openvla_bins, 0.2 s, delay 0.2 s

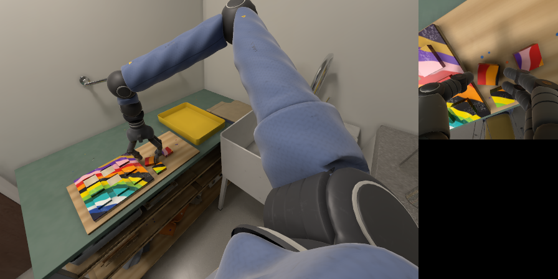R -301 76 766, 0 76 65, 95 -19 23, 57, tips 0 -40 177, 15 39 178, -15 39 178. Head -42 40. Camera 617, 0 -76 -65

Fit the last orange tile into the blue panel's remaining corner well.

129 136 134 128 128 128 96 128 128 128 128 128 128 128 128 128 128 128
